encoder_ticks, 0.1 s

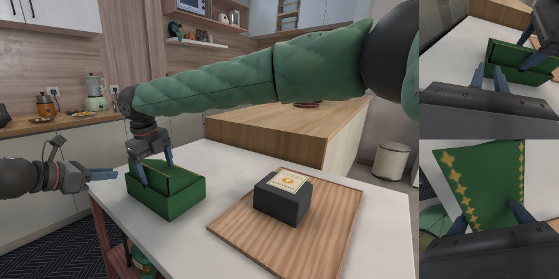R joints 103 8 -102 94 91 -82 14, 735 196 96, 18 -6 -98, 93 -32 19, 86. L joints 65 81 -78 137 11 -39 75, 677 319 96, 89 -31 -34, -33 -95 0, 22. Torso joints 450. Base. Camera 305 -138 364, 89 34 -31, 36 -93 -1
3216,2138,891,3117,3080,1118,2212,86,2783,2971,1155,3609,2171,1608,2900,22,450,0,0,2048

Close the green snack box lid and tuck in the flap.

3200,2143,906,3105,3114,1114,2192,97,2784,2971,1155,3609,2172,1607,2899,22,450,0,0,2048
